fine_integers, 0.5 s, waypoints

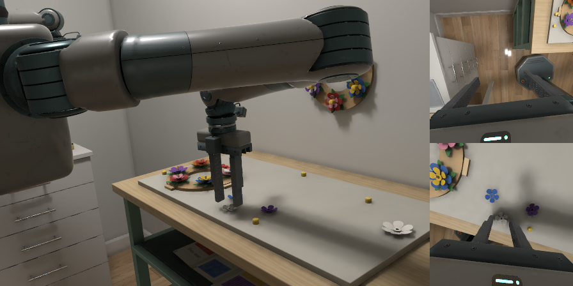R 429 -217 47, 0 0 -100, 8 -100 0, 46. L 353 474 274, 0 0 -100, 0 -100 0, 128. Base. Camera -174 -881 401, 64 73 -23, 74 -67 -9
42899,-21724,4666,-31349,-1297,8,4632,35254,47445,27387,31399,0,-31,12800,0,0,0

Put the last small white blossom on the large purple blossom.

42899,-21724,3066,-31344,-1291,12,4632,35288,47494,27356,31406,1,-16,12800,-14,-51,1
